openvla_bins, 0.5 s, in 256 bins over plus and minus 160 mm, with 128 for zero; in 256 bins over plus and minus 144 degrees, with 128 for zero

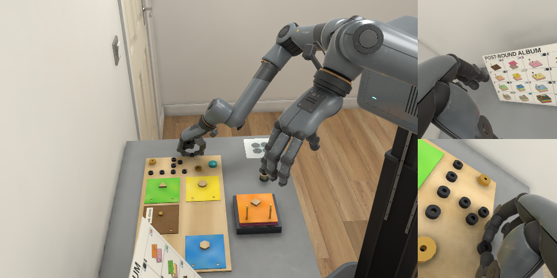R -64 60 1635, 3 83 56, -98 -8 17, 5, tips 17 30 107, 25 58 109, 6 44 68, -13 40 60. L 152 33 800, 3 82 58, 79 -37 49, 96, tips 17 13 122, 29 -106 123, 6 -107 125, -18 -107 121. Base. Camera 1858, -3 -82 -58

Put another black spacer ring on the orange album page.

128 119 122 128 128 128 3 128 128 128 128 128 128 128 128 128 128 129 127 128 128 128 128 128 128 255 128 128 128 128 128 128 128 128 128 128 128 128 128 128 128
